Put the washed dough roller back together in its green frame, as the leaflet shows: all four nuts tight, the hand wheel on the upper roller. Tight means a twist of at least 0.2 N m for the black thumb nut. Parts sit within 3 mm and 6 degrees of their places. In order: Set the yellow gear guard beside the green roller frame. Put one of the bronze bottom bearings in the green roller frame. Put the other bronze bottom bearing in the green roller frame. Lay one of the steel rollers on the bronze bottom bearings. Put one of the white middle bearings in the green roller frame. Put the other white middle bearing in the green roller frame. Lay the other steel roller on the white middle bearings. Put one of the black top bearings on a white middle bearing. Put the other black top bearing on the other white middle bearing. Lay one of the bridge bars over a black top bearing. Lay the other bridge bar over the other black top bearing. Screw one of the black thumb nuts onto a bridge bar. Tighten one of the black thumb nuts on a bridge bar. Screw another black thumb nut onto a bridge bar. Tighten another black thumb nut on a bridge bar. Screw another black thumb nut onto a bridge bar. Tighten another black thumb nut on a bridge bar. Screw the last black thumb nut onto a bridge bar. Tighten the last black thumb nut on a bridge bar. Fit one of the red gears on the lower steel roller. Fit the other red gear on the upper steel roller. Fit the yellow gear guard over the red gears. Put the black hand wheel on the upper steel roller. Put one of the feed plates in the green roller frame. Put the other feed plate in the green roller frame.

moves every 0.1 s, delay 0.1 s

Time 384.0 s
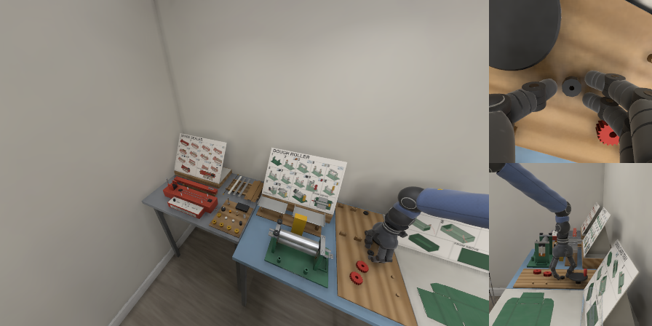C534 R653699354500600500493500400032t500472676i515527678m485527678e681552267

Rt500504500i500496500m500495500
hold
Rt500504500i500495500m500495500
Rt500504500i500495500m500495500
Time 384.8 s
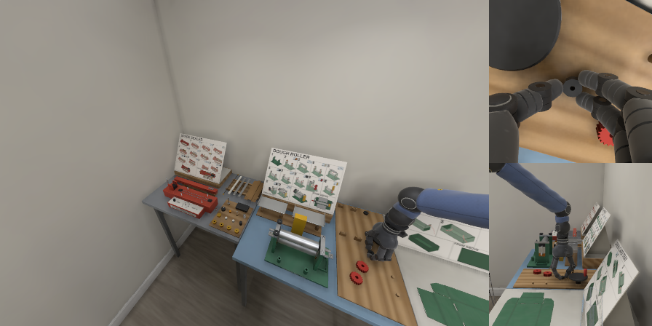C534 R653699354500600500493500400016t500479676i515519678m485518678e681552267

Rt500502499i500499499m500498499
Rt500506498i500496498m500497498
Rt500509497i500495498m500496497
hold
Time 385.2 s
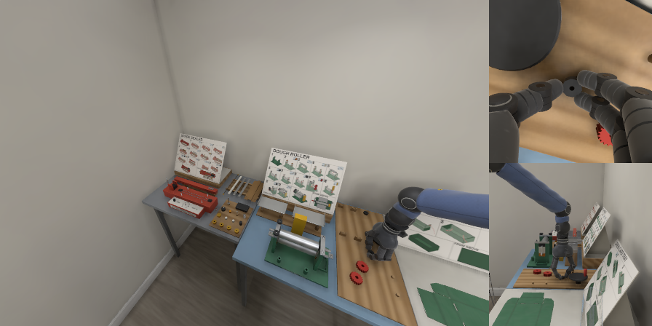C534 R653699354500600500493500400014t500480676i515517678m485516678e681552267

hold
Ri500494499m500495499
hold
Ri500494498
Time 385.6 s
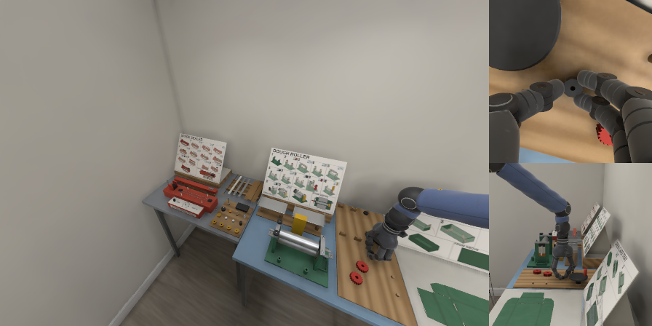C534 R653699354500600500493500400013t500481676i515518678m485515678e681552267

hold
Rt500507497i500494497m500495498
R498497499
R498489499t500508497
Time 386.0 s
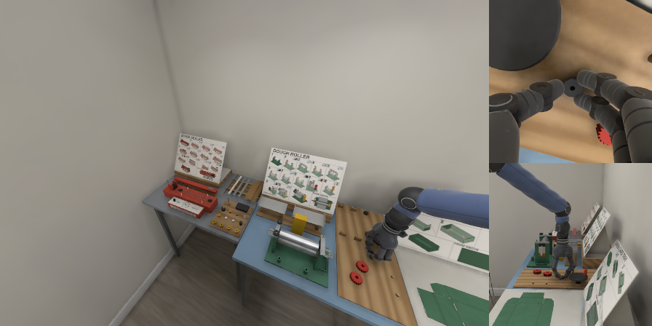C534 R653698354500600500493500400013t500481676i515517677m485515678e681552267

R499481500i500493498m500494498
R499478500
R499480499
R499486499t500509497
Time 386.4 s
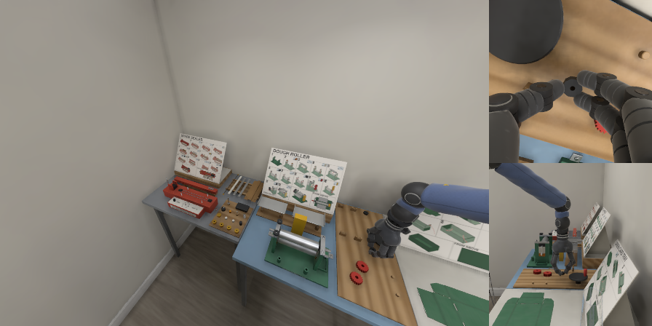C534 R653692354500600501493501400013t500481676i515517678m485515678e682549265

R499494500
hold
Ri500492497m500493497
R498498500500498500500
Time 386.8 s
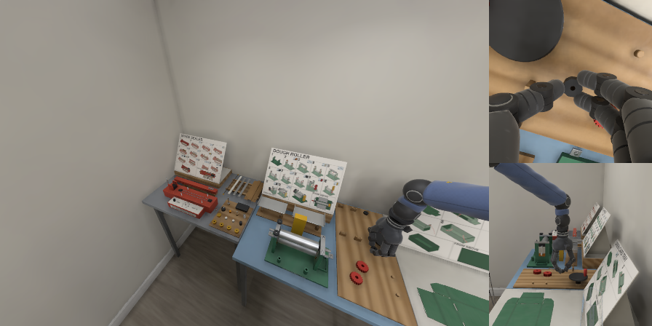C534 R653689354500600500493500400012t500481676i515517678m485515678e682547265

R491494499500492500500
R483489498500484500500
R476485498500477500500e498496504
R471483498500472500500e498499504
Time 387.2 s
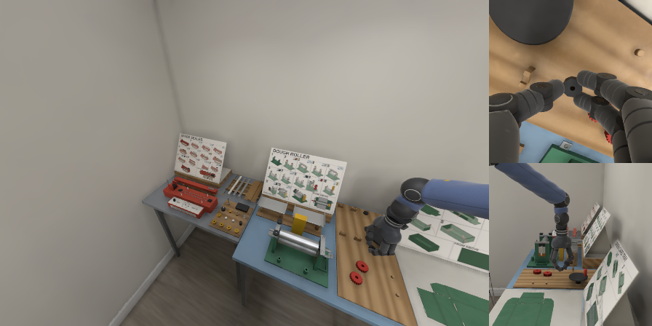C534 R649687354500600500510500400012t500481676i515517678m485515678e681545265

R469482497500469500500e496495507
R468481497500468500500
R468480498500468500500
R468482497499468500500
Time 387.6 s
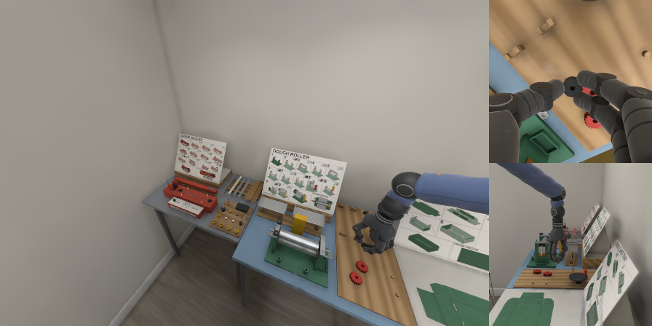C534 R636680353500600501553501415012t500481676i515517678m485515678e680542267

R469481497499469500500
R468481497500469500500e491484512
R469482498500468500500e490484513
R469482498500468501500e490484512
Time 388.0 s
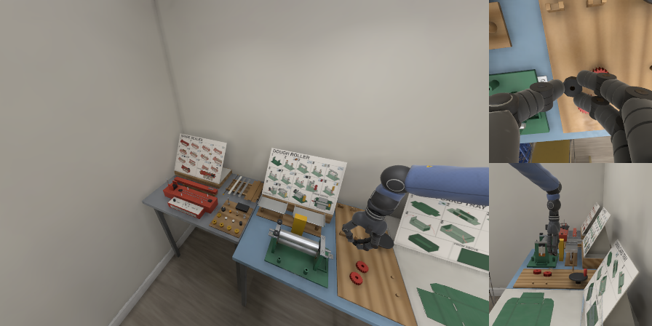C534 R623672351500600500586500450012t500481676i515517678m485515678e676535272

R468481498500469501500
R468481497500469500500
R468481497499468500500
R468481497499468500500
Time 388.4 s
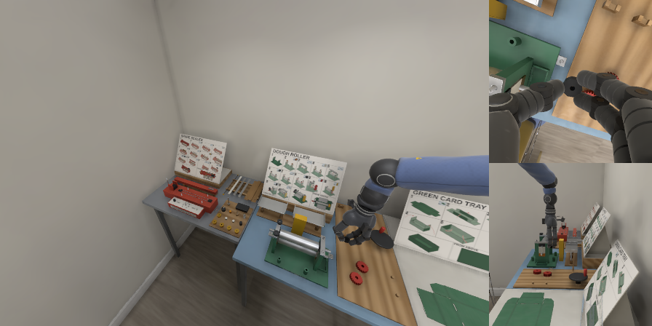C534 R610665350500600500600500496012t500481676i515517678m485515678e672527278

R468481498500469500500e486483513
R468481498500469501500e486483512
R469483497500469501500e486485512
R471486497500471500500
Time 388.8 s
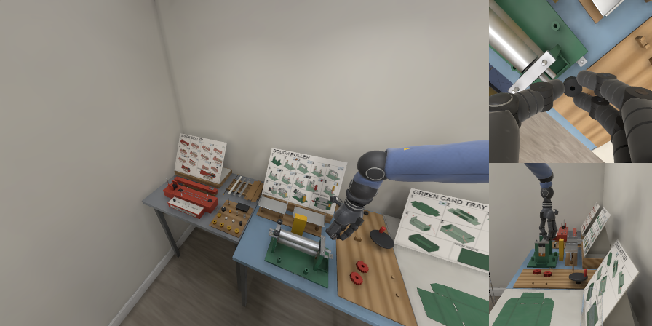C534 R595657349500600500588500547012t500481676i515517678m485515678e664517285

R478498498500479500500
R487508499499488500500
R494508499499495501500
R498502499500499501500
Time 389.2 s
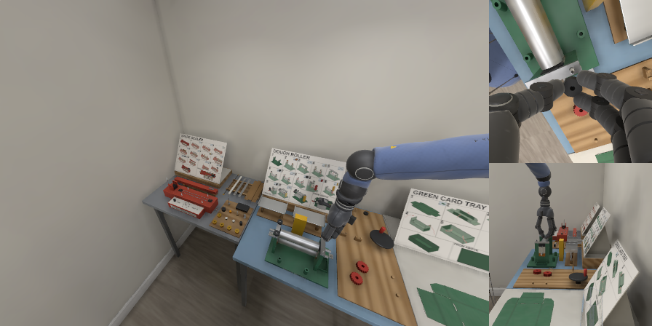C534 R589658349501600499576500565012t500481676i515517678m485515678e660516290

hold
hold
hold
hold
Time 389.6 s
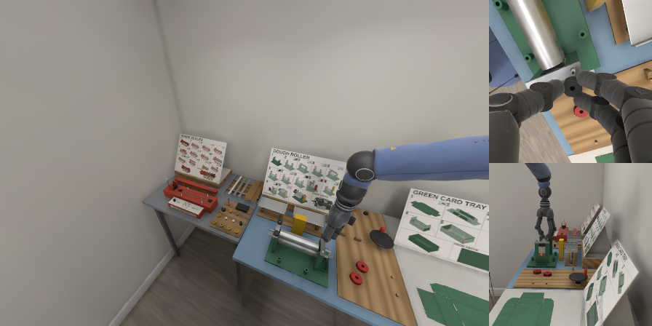C534 R589658349500600500576500565012t500481676i515517678m485515678e660517289

R495501504
R492502508
R492503506
R496504502501500499500
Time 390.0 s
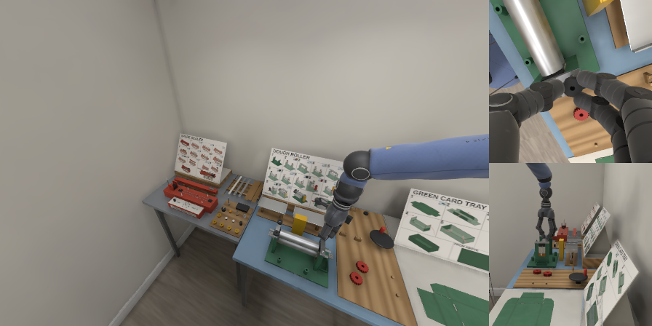C534 R587659351500600499576501565012t500481676i515517678m485515678e659517291

R499505500
R499505499
hold
Rm500494498
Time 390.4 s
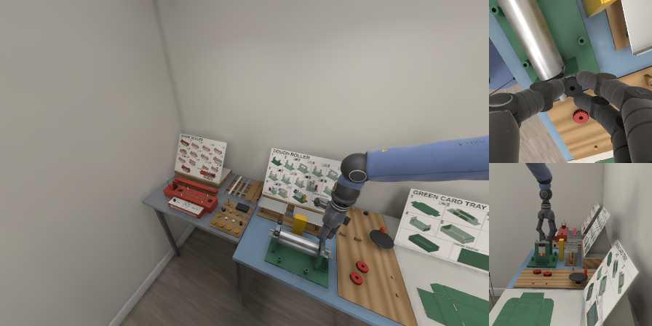C534 R587662351500600500576500565012t500481676i515517678m485515678e658519293

hold
hold
R498502499
R498504499500502500500
R498503500500512500500
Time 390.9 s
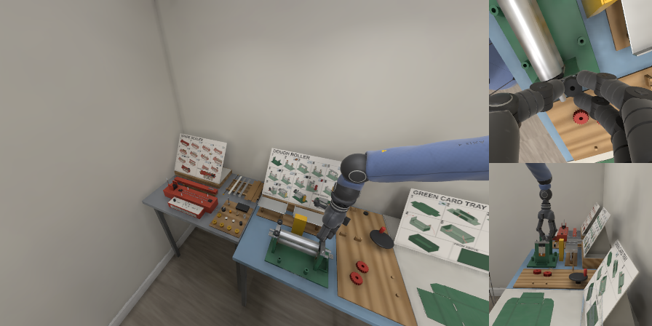C534 R587662351500600500576499565012t500481676i515517678m485515678e659520293

R498500500500523500500e502506500
R498500500500536500500
R498500500499545500500
R499500500499548500500e506514498
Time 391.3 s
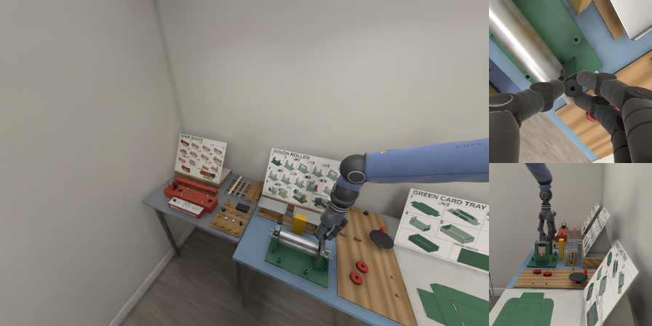C534 R587663352500600500596500529012t500481676i515517677m485515678e660523293

R499501500500549500500
R499500500500550500500
R499500500500550500500e506513497
R499501500500550499500
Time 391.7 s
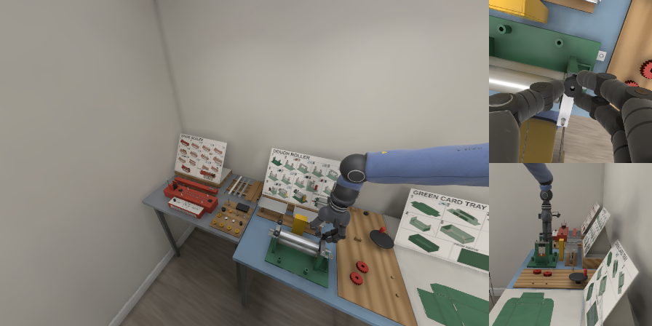C534 R587663352500600500594500467012t500481676i515517677m485515678e662527292

R499500500500550499500
R500500500500550500500e505513497
R500500500500550500500
R500500499500550500500
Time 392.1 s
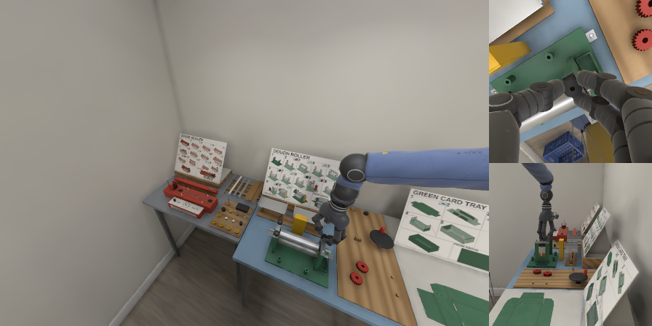C534 R587663352500600500539500408012t500481676i515517677m485515678e664533291

R500500499499549500500e505512497
R500500499499549500500
R500500499500549499500
R500500498500549499500e503510498
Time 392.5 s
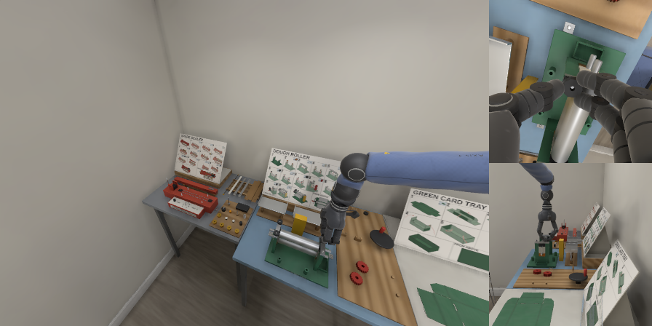C534 R587663352500600500475500403012t500481676i515517677m485515678e665536290

R500500498500550500500
R500500498500550500500
R500500497499550500500e504511497
R499500497499550500500
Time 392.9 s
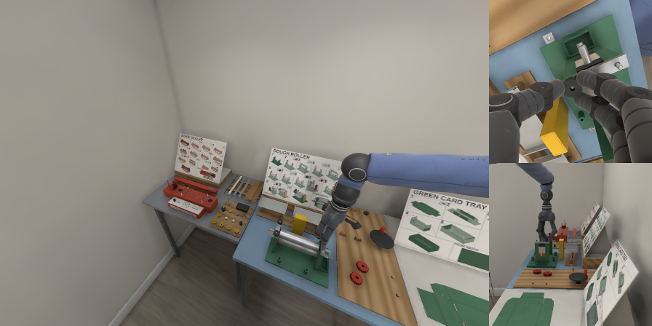C534 R588662352500600501417500444012t500481676i515517677m485515678e667540289

R499500497499550500500
R499500497500549500500e503510497
R499500497500548499500
R498500497499547500500
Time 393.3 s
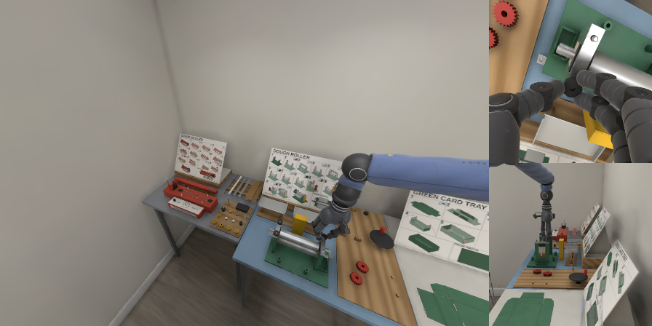C534 R588663352500600501403500523012t500481676i515517677m485515678e668545288

R498500498499547500500e503510498
R498500498500547500500
R498500498500547500500
R498500498499547500500e501508499
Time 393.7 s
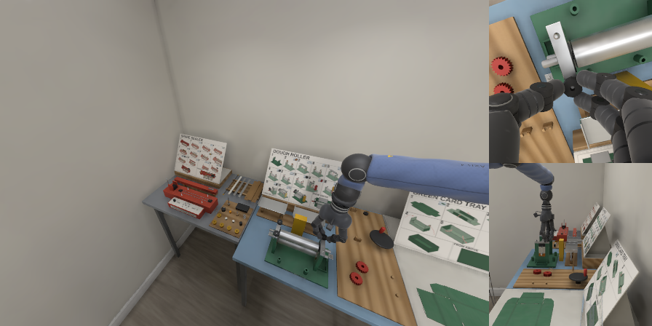C534 R588663351500600501441500581012t500481676i515517677m485515678e669549288

R497500498499547500500
R497500499500546500500e500506499
R497500499500540500500e498493501
R497499499500530500500e496480503
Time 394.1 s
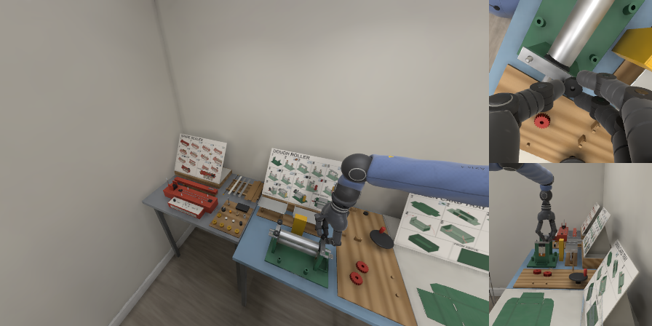C534 R587662351500600500505500600012t500481676i515517677m485515678e669547288

R498499499500517500500
hold
hold
hold
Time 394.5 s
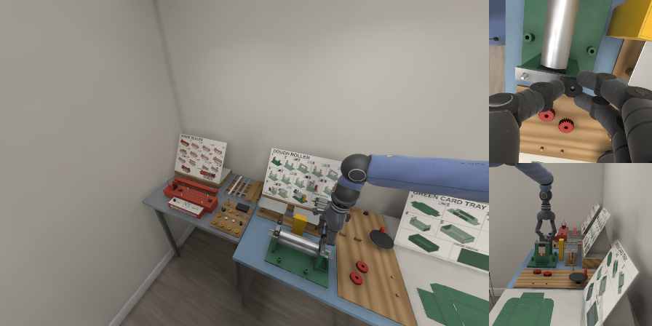C534 R587663351500600500526500596012t500481676i515517677m485515678e668545289

R498499499499500500500t500507497i500494498m500495498e499494501
Rt500502499i500498499m500498499e497489502
Rt500499500i500501500m500501500
R498499499500498500500t500498500i500502500m500502500
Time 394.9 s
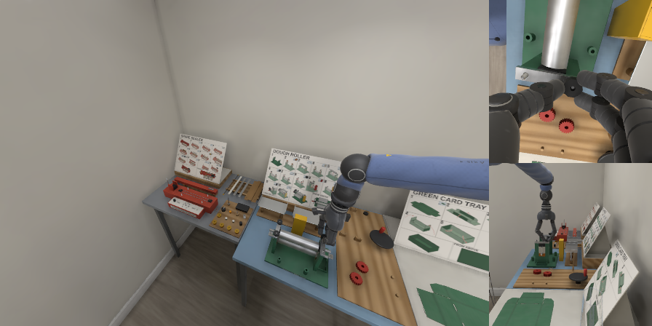C534 R587663351500600500526500597013t500481676i515517677m485516678e667542289

R499499499500488500500t500497500i500503500m500503500e499491500
R499499499500476500500t500496500i500504500m500504500e496486502
R499498500501464500500t500496500i500505500m500508500
R499498500501456500500t500497500m500507500e499493499
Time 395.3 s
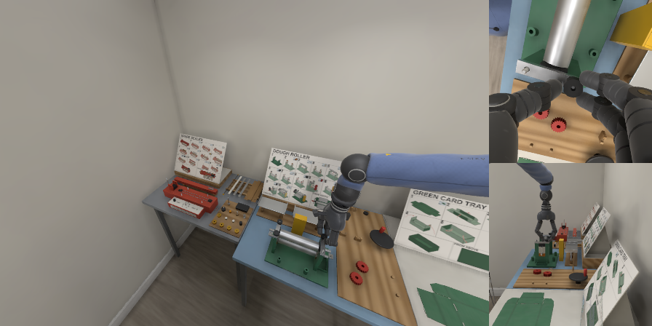C534 R587663351500600500508500600020t500478676i515521678m485519678e666537290

R500498500500452500500
R500498500500451500500m500501500e497490501
R500499500500452500500t500499500
R500499500500452500500
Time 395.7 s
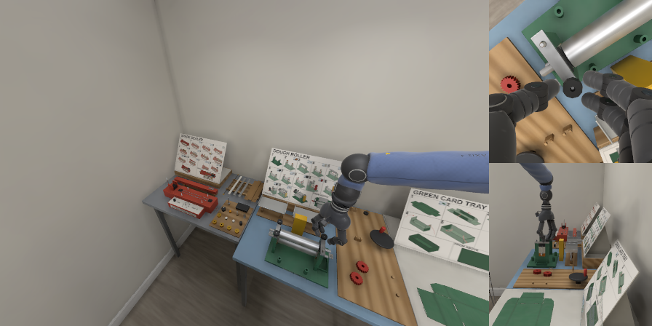C534 R588663351500600500435500576028t500475676i515524678m485526678e664532290

R499499500500453500500
R499498500500454500500
R499498500501454500500
R498499501501453500500
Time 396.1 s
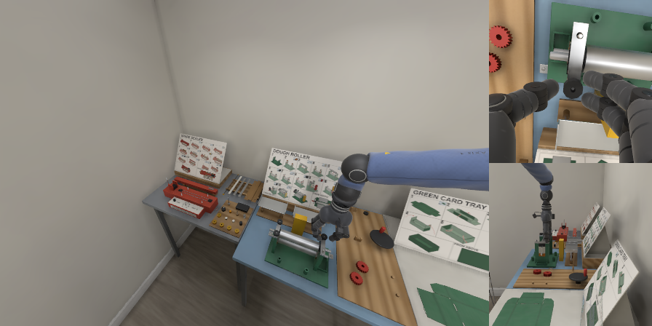C534 R588663351500600500401500516028t500474676i515525678m485525678e664530291

R498499501500453500500
R498499501500451500500e495491503
R499499500500451500500
R498498500501452500500
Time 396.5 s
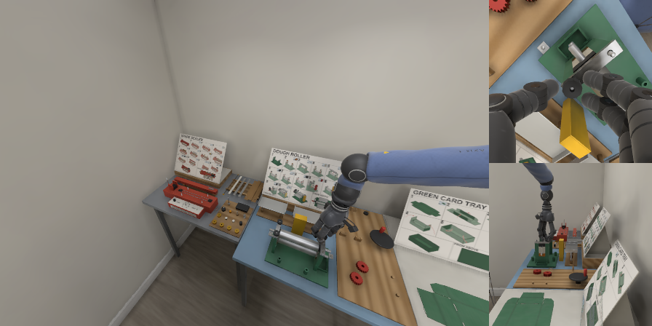C534 R588663352500600500411500455028t500474676i515525678m485525678e662527292

R498498500501452500500e495490502
R498498500500451500500
R498498500500451500500
R497499500500452500500e495492503
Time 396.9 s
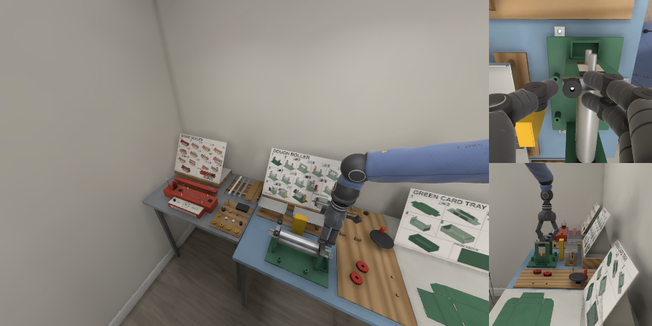C534 R588663352500600500464500407028t500474676i515525678m485525678e660522293

R498499499501452500500
R498499499501451500500e494488502
R497499499500451500500
R497498499500451500500
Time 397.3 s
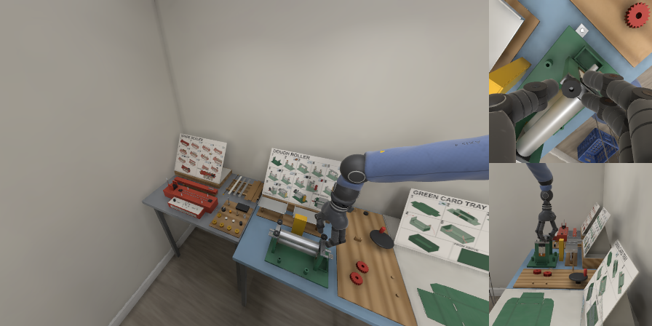C534 R587663352500600500544500410028t500474676i515525678m485525678e656516295

R498498499500452500500e495490501
R499499498500451500500
R498499498500451500500e493488502
R498498498500457500500e501499499
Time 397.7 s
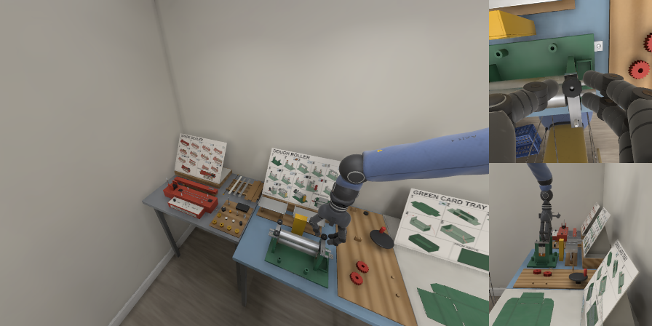C534 R587663352501600500589499454028t500474676i515525678m485525678e653513296

R498498499500465500500e512514495
R499499499500478500500e513519495
R500499500500491500500
hold
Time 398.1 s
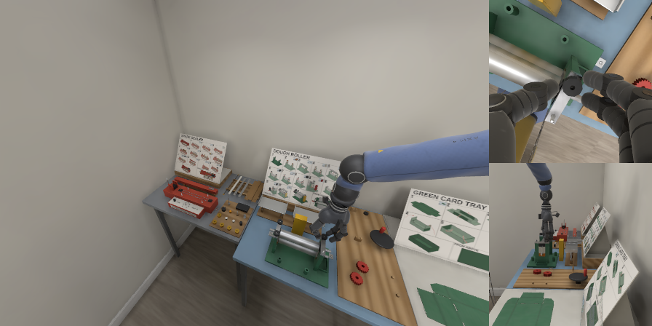C534 R587663351501600500600499504028t500474676i515525678m485525678e655515295

R498499499
hold
hold
hold
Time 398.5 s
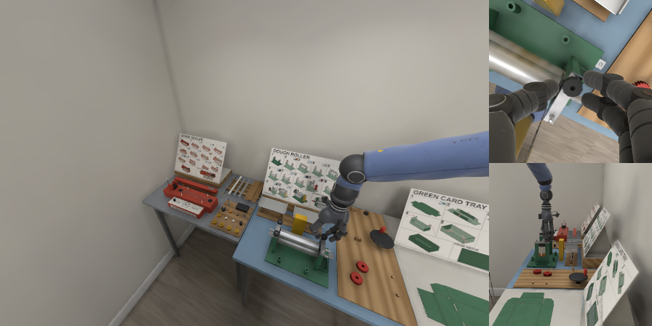C534 R587662351500600500600500505028t500474676i515525678m485525678e655515295

hold
R499499499
R499499499
hold
hold
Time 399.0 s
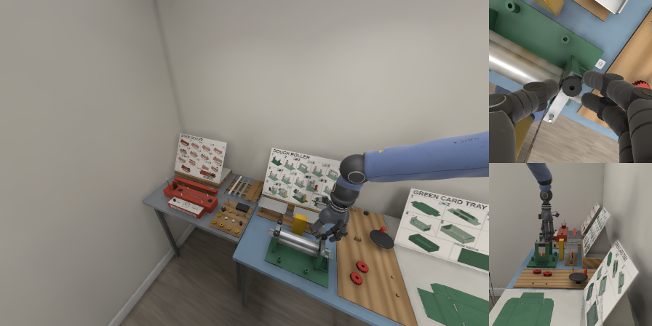C534 R587663351500600500600500505028t500474676i515525678m485525678e656515295

Rt500504500i500496500m500496500
hold
Ri500496500m500496500
R498498500t500504500i500496500m500496500
Ri500496500m500496500
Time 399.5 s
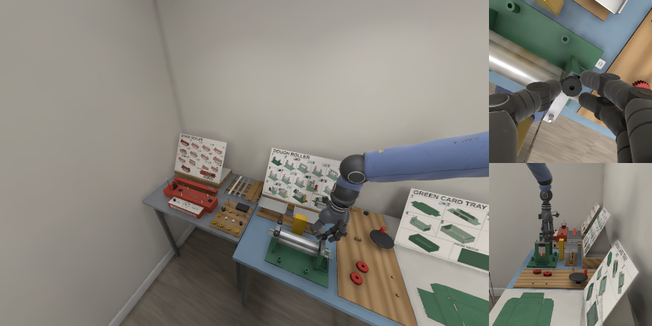C534 R587663351500600500600500505020t500478676i515520678m485521678e656515295

Rt500499500i500496500m500496500
Rt500498500i500501500m500496500
Rm500496500
Ri500499500m500500499
Rt500505499i500495499m500497499
Rt500509497i500492498m500494498
hold
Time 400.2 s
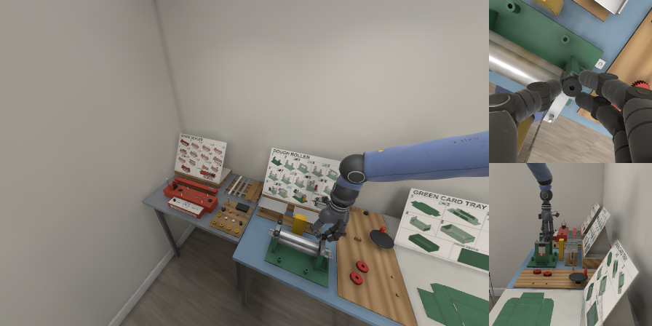C534 R587662351500600500600500505017t500479676i515519678m485517678e655515295

Rt500508497i500492497m500494498
Rt500508497m500494498
R499498499500502500500i500491497
R499498499500512500500t500509497m500494498
R499499500500525500500
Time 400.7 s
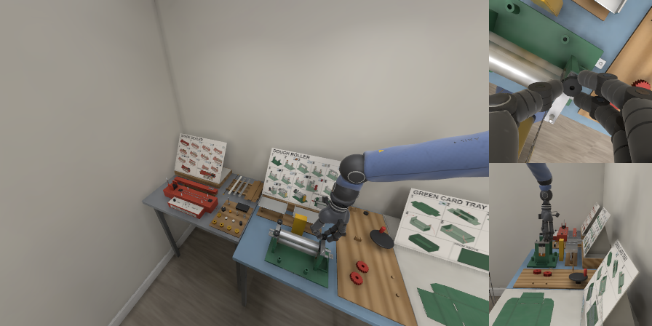C534 R587662351500600500600500502014t500479676i515518678m485515677e656516295

R499499500500537500500t500510497i500491497m500494498e506510498
R499498501500545500500t500512496i500491497
R499499501500547499500i500490496m500493497
R500499500500548499500e507513497
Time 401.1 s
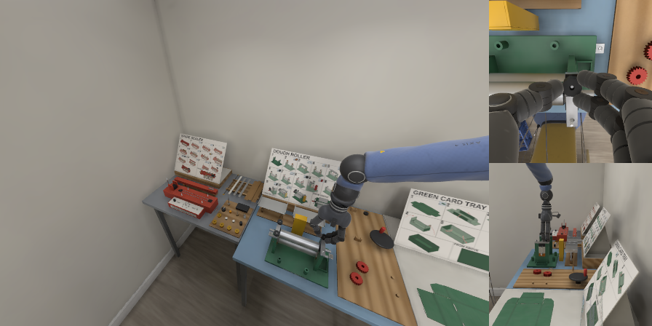C534 R587663352500600500585500447013t500480676i515517678m485514677e658520294

R500498500500549500500
R500498500500549500500
R501499500500548499500e507513497
R501498499500549499500e504509498
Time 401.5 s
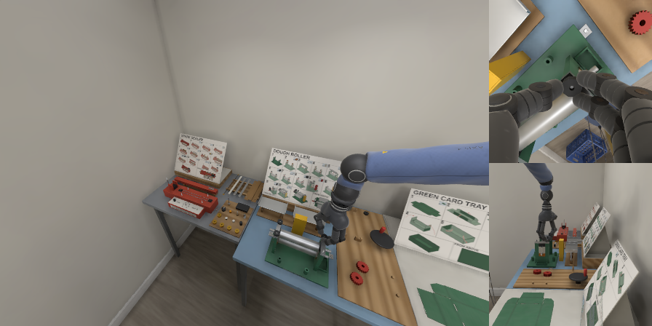C534 R587663352500600500519500402013t500480676i515517677m485514677e662526292

R501498499500549499500
R501499499499549500500
R501498499499549500500e507513496
R501498498500549499500
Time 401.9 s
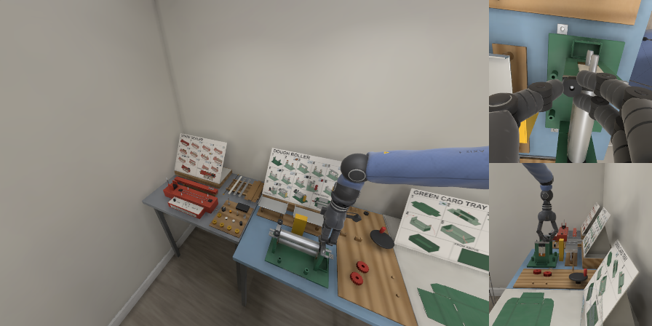C534 R587663352500600500456500410013t500480676i515516677m485514677e663530291

R500498498500548499500e505510497
R500498497500549500500
R500498497499548500500e504509497
R500498497499549500500
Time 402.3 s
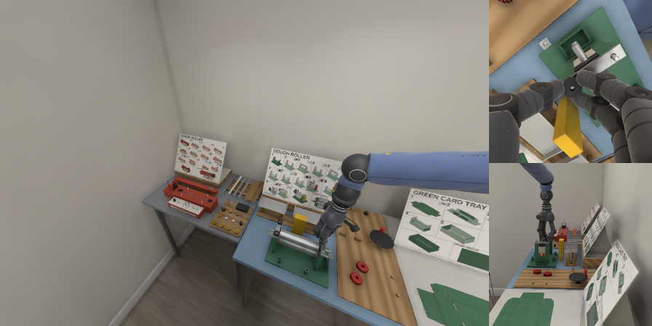C534 R588663352500600501407500463012t500481676i515516677m485515677e665534290

R499498497499548499500
R499498497500548499500e503509498
R499498497500548500500
R498498497500549500500
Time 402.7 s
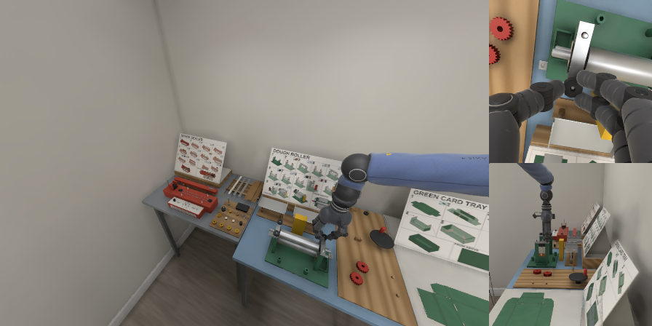C534 R588662351501600500406500534012t500481676i515517677m485516677e666538289

R498498497499548500500e502510499
R498498498499548500500m500490497
R497498498500549500500e504509497
R498498498500549500500
